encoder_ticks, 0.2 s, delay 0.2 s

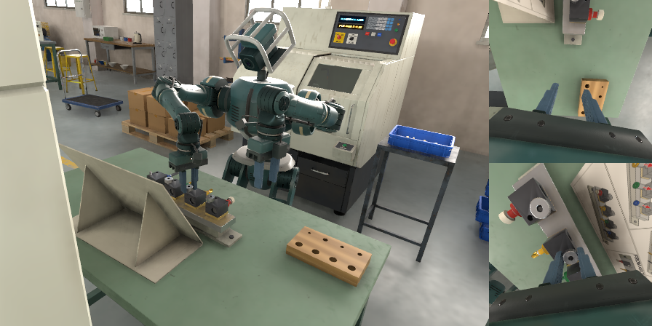R joints 106 6 -109 61 -68 82 -11, 551 -16 126, 0 1 -100, 89 -45 0, 27. L joints 104 25 -84 46 -89 108 -89, 603 253 244, 0 0 -100, -93 36 0, 46. Torso joints 363. Base. Camera 1327 496 631, -84 -35 -41, -41 91 6
3248,2112,808,2748,1274,2984,1919,27,3236,2330,1088,2569,1040,3272,1035,46,363,0,0,2048

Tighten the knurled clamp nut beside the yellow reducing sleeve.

3283,2105,744,2758,1339,2952,2510,0,3238,2331,1089,2572,1041,3273,1037,46,362,0,0,2048
